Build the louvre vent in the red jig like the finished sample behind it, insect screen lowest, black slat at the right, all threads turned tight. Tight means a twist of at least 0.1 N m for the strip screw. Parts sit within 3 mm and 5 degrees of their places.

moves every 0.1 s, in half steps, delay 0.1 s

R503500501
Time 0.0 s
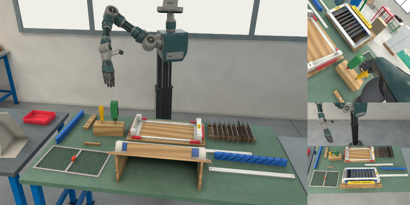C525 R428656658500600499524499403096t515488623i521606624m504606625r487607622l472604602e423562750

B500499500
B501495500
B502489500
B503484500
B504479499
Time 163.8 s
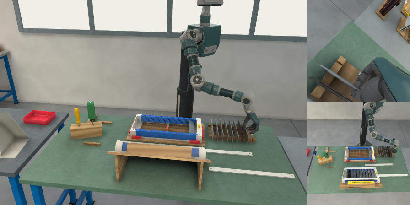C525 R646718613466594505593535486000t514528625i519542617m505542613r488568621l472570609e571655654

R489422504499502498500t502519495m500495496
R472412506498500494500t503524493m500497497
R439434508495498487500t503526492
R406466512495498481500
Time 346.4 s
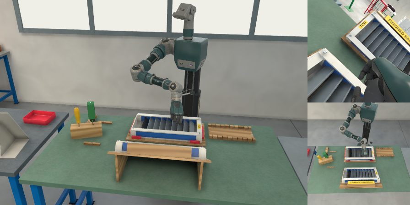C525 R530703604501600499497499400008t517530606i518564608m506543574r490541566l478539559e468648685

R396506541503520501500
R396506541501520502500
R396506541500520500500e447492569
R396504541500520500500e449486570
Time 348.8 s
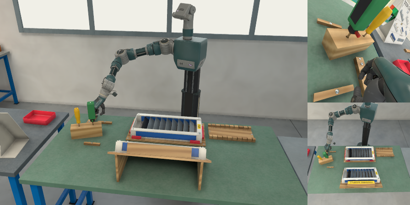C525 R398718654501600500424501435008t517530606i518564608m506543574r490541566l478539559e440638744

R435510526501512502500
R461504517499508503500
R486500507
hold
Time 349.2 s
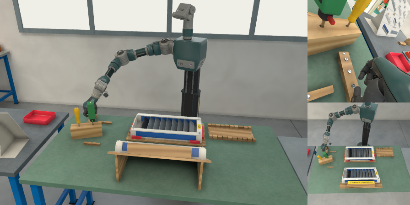C525 R388720658501600500420500440008t517530606i518564608m506543574r490541566l478539559e441639743

hold
hold
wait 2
R506496500
hold
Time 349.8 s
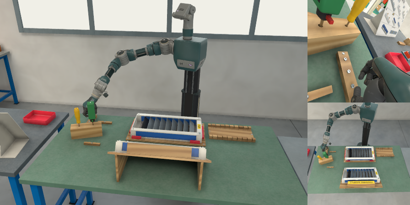C525 R389719657500600500420500440008t517530606i518564608m506543574r490541566l478539559e441639743

hold
hold
R503516501
R504534500
R504538500502500499500
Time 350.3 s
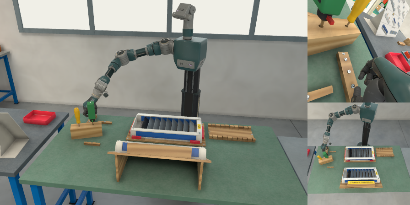C525 R389721657500600500420500440008t517530606i518564608m506543574r490541566l478539559e441641742

R504526500
R503512501
hold
hold
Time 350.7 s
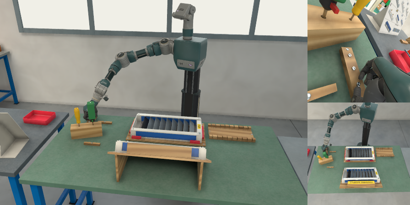C525 R389726657500600500420500440008t517530606i518563608m506543574r490541566l478539559e442642740

Rt500503500i500497500
Rt500505500i500495500
hold
Ri500498501
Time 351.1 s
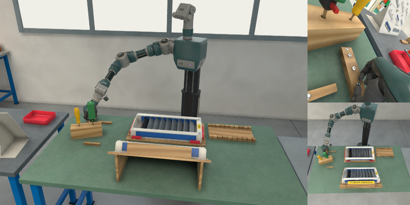C525 R388726657500600500420500440002t517534606i518560607m506543574r490541566l478539559e442642740

Ri500502500
Rt500501500
Rt500502500
Rt500503500
hold
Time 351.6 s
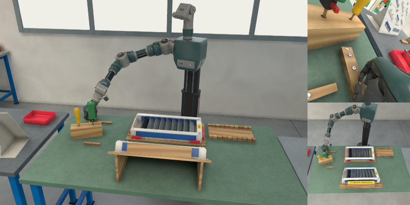C525 R389726657500600500420500440000t517537606i518561607m506544574r490541566l478539559e442643740

Rt500502500
Rt500499499i500499500
Rt500501498i500497499m500500497r500500498l501500498
Rr500500497
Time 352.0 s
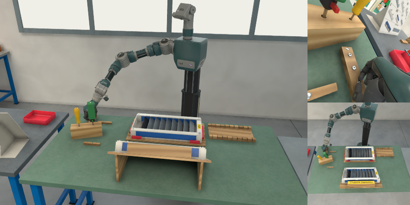C525 R389726657500600500420500440000t517537606i518560607m506544574r490541565l479539559e442643740

Rm500500497l501500497
Rm500500497r500500497
Rm500500497r500500497l500500498
Rm500500497l500500498
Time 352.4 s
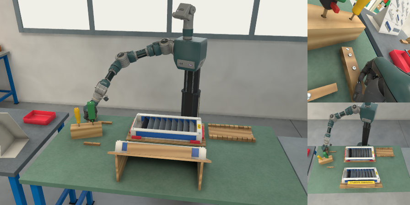C525 R389726657500600500420501440000t517537605i518559606m506544569r490540561l479539556e442643740

Rm500500497r500500497l500500498
Ri500498500m500500497l500501498
Rm500500497r500501498
Rm500501498l500501499
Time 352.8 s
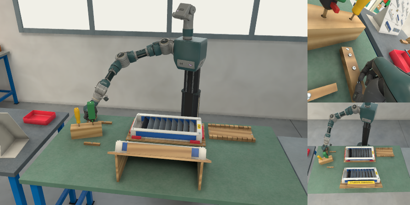C525 R389726657500600500420501440000t517537605i518559606m507544566r490541559l479540553e442643740

R504498500l500501499
R504492500r499501499
R503484501t500502500
R503476501
R507470502t501503499
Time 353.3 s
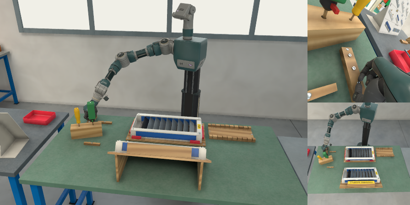C525 R389725657500600501420501440000t517537605i518559607m507545565r490542558l478541552e441641741

R520458501500498500500e494474517
R539448502500494500500i501497499
R572458503500486500500
R600474505500480500500
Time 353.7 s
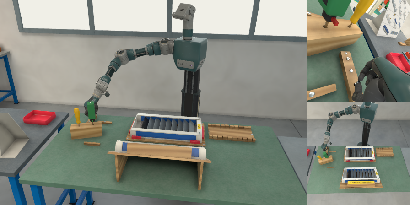C525 R394716657500600500422500438000t518538606i519559607m507545565r490542558l478541552e440636747

R615486506500478500500
R617486505500480500500t500503499
R617488503501480497500
R615486504501478497500
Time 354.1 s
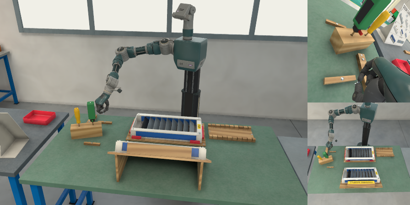C525 R416713659499600500431500427000t518538606i519559607m507545565r490542558l478541552e440635755

R615486504502478499500
R615486506502478499500
R615486504501478497500e500494504
R615488506501478497500
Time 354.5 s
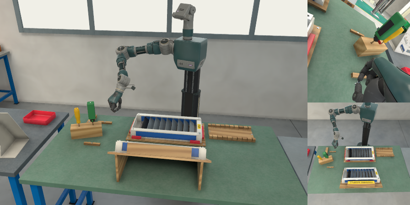C525 R439710659500600501444501417000t518538606i519559607m507545565r490542558l478541552e441634757

R615486504500478500500
R615488506500480500500
R615488504499480498500
R615490504501478497500
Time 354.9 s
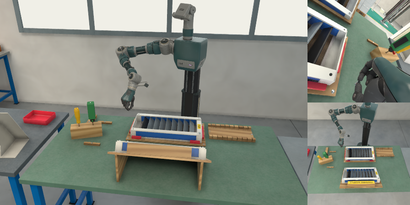C525 R462708660500600501456501410000t518538606i519559607m507545565r490542558l478541552e441636755

R615492504502478499500e500518466
R615492504502478499500e501520457
R616494501500478500500e504528449
R614494502500478500500e509534443
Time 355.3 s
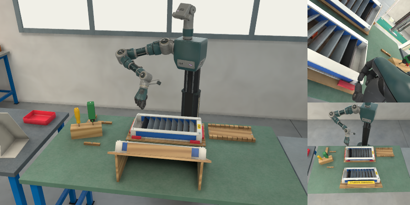C525 R485706661500600502471502404000t518538606i519559607m507545565r490542558l478541552e441641746

R615494504502478499500e513538438
R615496504502478499500e517540432
R616496501500478500500e525544424
R616496501500478500500e532544420
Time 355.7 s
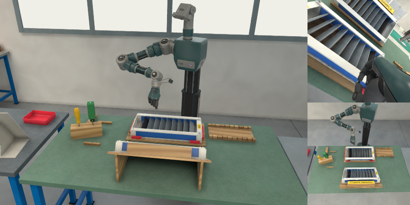C525 R509705661500600502486502401000t518538606i519559607m507545565r490542558l478541552e445650731

R614496502502480499500e539544415
R614496502502480499500e547544414
R617496503499478498500e556544415
R617496503499478498500e564540414
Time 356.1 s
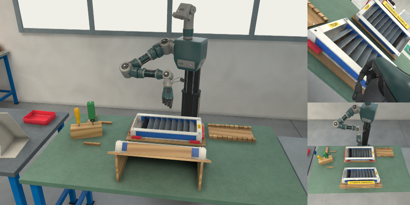C525 R532705661500600503501503400000t518538606i519559607m507545565r490542558l478541552e455660713

R612494503500480500500e571536416
R608494502500480500500e574530423
R586496502500484500500
R560498501500488500500
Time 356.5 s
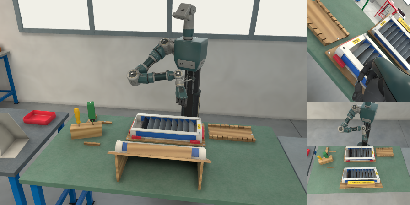C525 R554704662500600503516503401000t518538606i519559607m507545565r490542558l478541552e470666697

R530500501
R513500501
hold
hold
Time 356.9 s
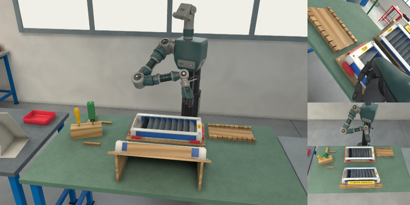C525 R560704662500600503519503402000t518538606i519559607m507545565r490542558l478541552e473667695

R503500501
hold
R501502502
hold
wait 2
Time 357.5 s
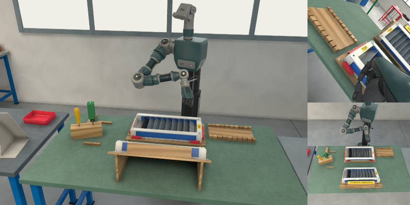C525 R559704662500600503519503402000t518538606i519559607m507545565r490542558l478541552e473667695

R513502482
R523504464
R529506451
R530508448e527494471
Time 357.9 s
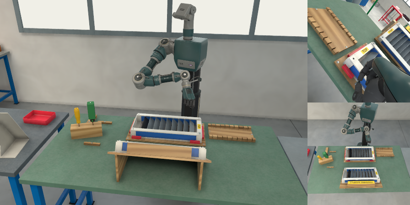C525 R563705656500600503519503402000t518538606i519559607m507545565r490542558l478541552e476668692

R530508448e529492470
R532506448
R532506448
R530508448
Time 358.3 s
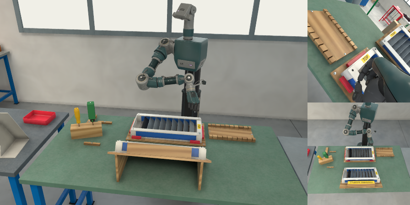C525 R569706645500600503519503402000t518538606i519559607m507545565r490542558l478541552e483667686

R526506456
R522504466
R512502481
hold
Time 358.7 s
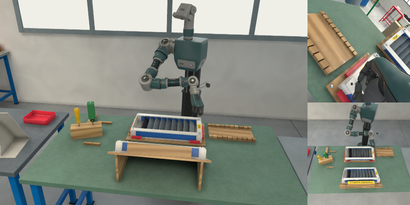C525 R573707638500600503519503402000t518538606i519559607m507545565r490542558l478541552e488666683

hold
hold
hold
R506508504496500506500
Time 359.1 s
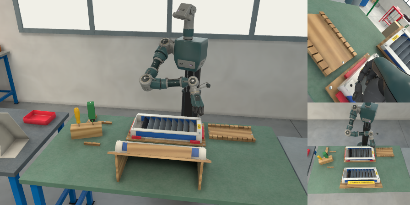C525 R572707638500600503519503402000t518538606i519559607m507545565r490542558l478541552e487666683

R509514507492500512500i500496498
R512516508490500514500
R508512505492500514500
R503512501e508496493
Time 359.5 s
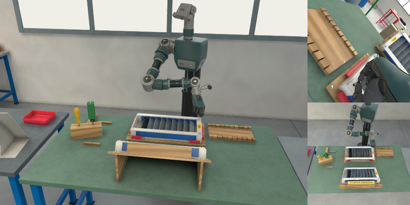C525 R574710639492600498519499402000t518537606i518559607m507545565r490542558l478541552e491667681

R500510500
R499506498
hold
hold
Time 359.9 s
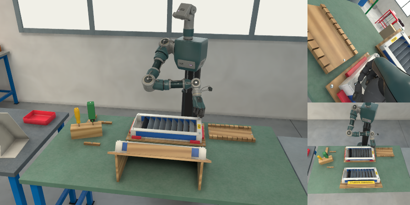C525 R573712638490600497519499402000t518537606i518559607m507545565r490542558l478541552e491667681

hold
R501502502
R500504500
R500504500
hold
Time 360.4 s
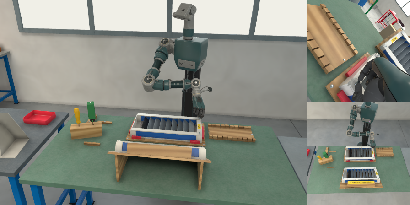C525 R573712638491600497519499402000t518537606i518559607m507545565r490542558l478541552e491667681

hold
R501502502
R501504502
hold
R503502501
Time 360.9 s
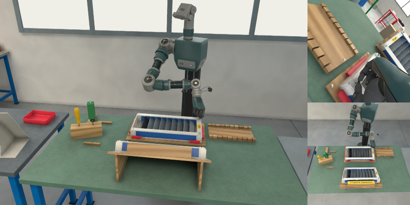C525 R573713638491600497519499402000t518537606i518559607m507545565r490542558l478541552e491667681

hold
hold
R503502501
R501504502
hold
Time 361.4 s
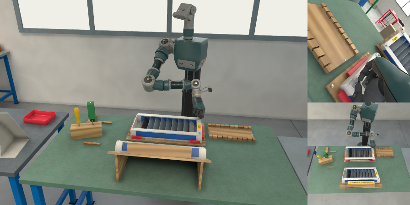C525 R573713638491600497519499402000t518537606i518559607m507545565r490542558l478541552e491668682

hold
R503500501t501502500i501497498
Rt500501500i500498499m500500501r500500501l501500501
Rm500499502r500500502l501499502
R503502501
R503504501m500500502
hold
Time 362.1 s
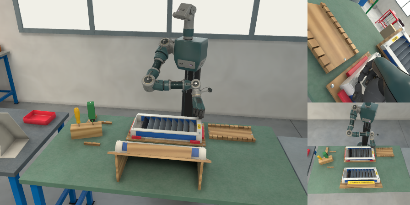C525 R573714638491600497519499402000t517537606i518559607m507544567r490542560l479540554e491668682

hold
R501504502r500500501
Rt500501500i500499500r500500501
Rt500499500i500501500r500500499
Rt500498500r500500499
Rt500497500i500502500
Rt500497500i500503500
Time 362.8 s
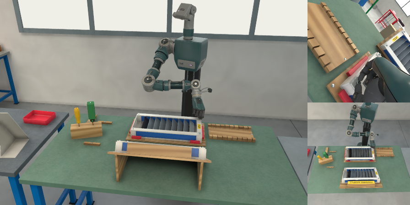C525 R573714638491600497519499402001t517536606i518560607m507544567r490542560l479540554e491668682

R503500501t500496500i499504500
Rt500496501m500499503r500500502l500500502
Rt500497500m500499505r500500503l500499504
Rt500498500m500500505r500501503l500499504
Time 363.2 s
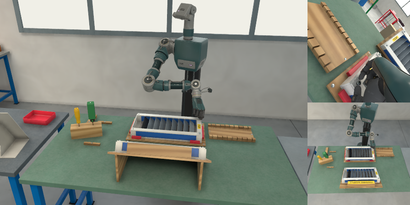C525 R573714638490600497519499402007t517531607i518564607m507543570r490541561l479540556e491668682

Rm500500504r500500502
Rr500500502l500500502
hold
hold
R503470501r500499501
